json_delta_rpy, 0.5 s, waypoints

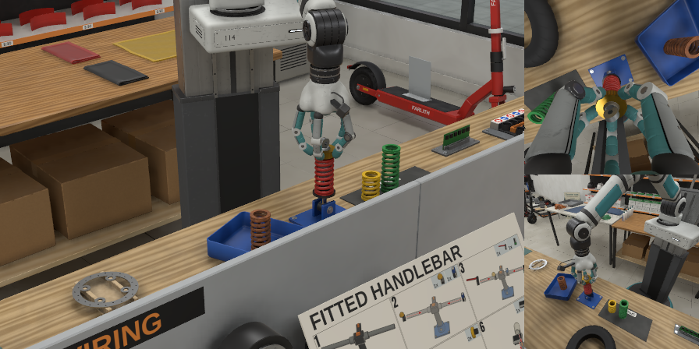R 700 0 165, 0 0 -100, -81 -59 0, 39, tips 0 -28 146, 27 -8 146, 16 22 146, -16 23 146, -26 -9 146. Camera 2231 -592 878, -87 26 -42, 30 95 -2

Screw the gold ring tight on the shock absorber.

{"arm": {"position": {"x": 0.0, "y": 0.1, "z": 0.0}, "rotation": {"roll": -0.1, "pitch": 0.1, "yaw": 4.3}, "grip": 0.27, "thumb": {"thumb_x": 0.0, "thumb_y": -2.2, "thumb_z": 0.3}, "index": {"index_x": 0.8, "index_y": -0.1, "index_z": 0.6}, "middle": {"middle_x": 0.1, "middle_y": 0.7, "middle_z": 0.6}, "ring": {"ring_x": -0.1, "ring_y": 0.6, "ring_z": 0.6}, "little": {"little_x": -1.9, "little_y": -0.5, "little_z": 0.1}}}
